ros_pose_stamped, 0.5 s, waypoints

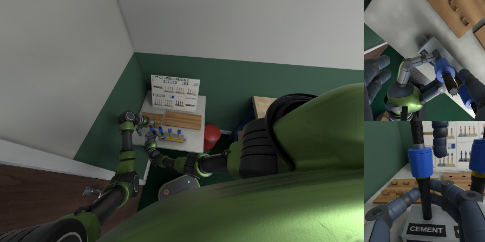R 556 32 91, 92 -38 -9, -38 -92 0, 9, tips 0 -13 145, 12 13 146, -12 13 146. L 557 58 151, 0 0 -100, 18 -98 0, 102, tips 0 61 146, 12 -58 147, -12 -58 147. Base. Head -22 60. Camera 95 -25 963, 46 -19 -87, -38 -92 0
right_pose: {position: {x: 0.5562, y: 0.0317, z: 0.0915}, orientation: {x: 0.723, y: -0.143, z: 0.663, w: 0.133}}
right_gripper: {position: 0.0092}
right_thumb: {thumb_x: 0.0000, thumb_y: -0.0129, thumb_z: 0.1450}
right_index: {index_x: 0.0115, index_y: 0.0133, index_z: 0.1461}
right_middle: {middle_x: -0.0115, middle_y: 0.0135, middle_z: 0.1459}
left_pose: {position: {x: 0.5569, y: 0.0583, z: 0.1515}, orientation: {x: -0.996, y: -0.089, z: 0.001, w: 0.002}}
left_gripper: {position: 0.1016}
left_thumb: {thumb_x: 0.0000, thumb_y: 0.0607, thumb_z: 0.1455}
left_index: {index_x: 0.0115, index_y: -0.0580, index_z: 0.1470}
left_middle: {middle_x: -0.0115, middle_y: -0.0580, middle_z: 0.1470}
base: {forward: 0.0000, left: 0.0000, turn_left: 0.000}
head: {pan: -0.392, tilt: 1.044}

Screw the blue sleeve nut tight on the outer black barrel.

right_pose: {position: {x: 0.5563, y: 0.0322, z: 0.0907}, orientation: {x: 0.723, y: -0.143, z: 0.662, w: 0.133}}
right_gripper: {position: 0.0000}
right_thumb: {thumb_x: 0.0000, thumb_y: 0.0165, thumb_z: 0.1285}
right_index: {index_x: 0.0115, index_y: -0.0135, index_z: 0.1319}
right_middle: {middle_x: -0.0115, middle_y: -0.0135, middle_z: 0.1319}
left_pose: {position: {x: 0.5576, y: 0.0527, z: 0.1513}, orientation: {x: -0.996, y: -0.089, z: 0.002, w: 0.001}}
left_gripper: {position: 0.0774}
left_thumb: {thumb_x: 0.0000, thumb_y: 0.0466, thumb_z: 0.1456}
left_index: {index_x: 0.0115, index_y: -0.0464, index_z: 0.1470}
left_middle: {middle_x: -0.0115, middle_y: -0.0464, middle_z: 0.1470}
base: {forward: 0.0000, left: -0.0001, turn_left: 0.000}
head: {pan: -0.389, tilt: 1.042}
